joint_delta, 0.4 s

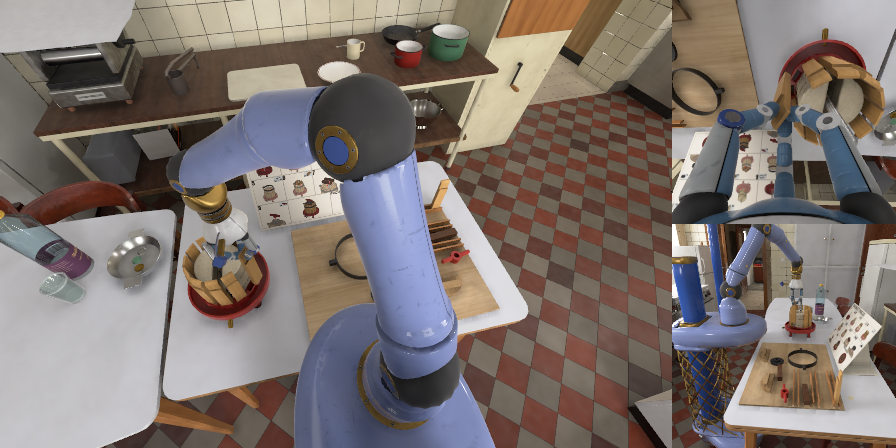R joints -15 25 32 106 -16 57 -2, 384 274 256, -3 -5 -100, 56 83 -6, 4, tips 0 -14 147, 5 5 145, -7 5 145. Torso joints 579. Base. Head -13 54. Camera 11 135 833, 57 -13 -81, -22 -97 0

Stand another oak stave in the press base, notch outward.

R466550490476478477522496t500518490i493486493m506488494 B500500500
